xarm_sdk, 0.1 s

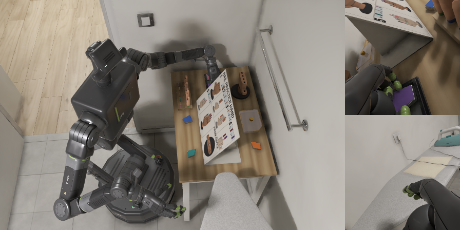R 447 -283 294, 56 64 -52, 78 -62 8, 96, tips 15 -12 123, 21 106 124, 4 106 125, -13 107 122, -28 104 102. L 326 547 13, 8 4 -100, -59 81 -1, 19, tips 16 -23 107, 17 -69 108, 6 -45 63, -10 -43 56, -22 -42 51. Base. Camera 671 -684 1525, -26 51 -82, 92 40 -5
right.set_servo_cartesian([447.0, -282.5, 294.4, 170.8, -58.2, 59.7])
right.set_gripper_position(850)
right.move_thumb(14.9, -12.0, 123.1)
right.move_index(21.1, 105.6, 124.2)
right.move_middle(3.9, 106.3, 125.3)
right.move_ring(-12.6, 106.7, 121.6)
right.move_little(-28.1, 104.4, 102.2)
left.set_servo_cartesian([326.4, 547.0, 12.8, -179.2, 5.3, -143.8])
left.set_gripper_position(171)
left.move_thumb(16.5, -22.7, 107.0)
left.move_index(17.5, -69.1, 108.0)
left.move_middle(6.0, -45.1, 62.6)
left.move_ring(-10.3, -42.7, 56.1)
left.move_little(-22.1, -42.0, 50.9)
base.move(0.0, 0.0, 0.0)

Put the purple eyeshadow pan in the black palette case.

right.set_servo_cartesian([447.5, -282.3, 294.2, 171.0, -58.2, 59.5])
left.set_servo_cartesian([326.9, 547.4, 11.0, -180.1, 1.8, -143.9])
left.set_gripper_position(36)
left.move_thumb(16.3, -30.6, 104.0)
left.move_index(18.9, -59.1, 103.9)
left.move_middle(6.0, -44.3, 63.2)
left.move_ring(-10.7, -42.2, 55.8)
left.move_little(-21.5, -41.4, 51.1)
base.move(0.0, 0.1, 0.0)
